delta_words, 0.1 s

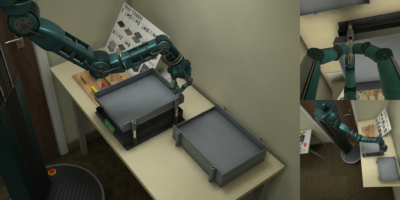R 121 1142 1284, 0 100 0, -100 0 9, 9, tips 0 -12 152, 12 7 152, -12 7 152. Base. Camera 1363, 0 68 73, 100 0 0

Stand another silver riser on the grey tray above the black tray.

R down 4 away 1 cw 1 close 9t500512493i484491490m516491490 B500500500
